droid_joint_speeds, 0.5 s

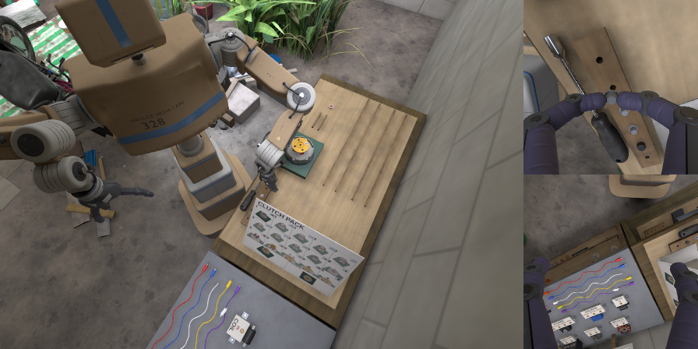R joints 144 27 -112 105 -84 46 72, 340 -229 1274, 0 0 -100, 0 100 0, 126, tips 0 -74 146, 0 74 147. L joints 80 27 -107 96 -69 -12 -14, 362 216 905, 0 -1 -100, 99 14 0, 9, tips 0 14 130, 0 -12 131. Torso joints 628. Base. Camera 715 34 1961, -35 16 -92, 49 87 -4

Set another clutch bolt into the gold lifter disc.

[0.00, 0.00, 0.00, 0.00, 0.00, 0.00, 0.00, 0.00, 0.000, 0.000, 0.000, 0.000, 0.000, 0.000, 0.17, 0.37, -0.04, 0.41, -0.06, 0.03, 1.83, 1.00, 0.000, 0.000, 0.000, 0.000, 0.000, 0.000, 0.000, 0.000, 0.000, 0.000]
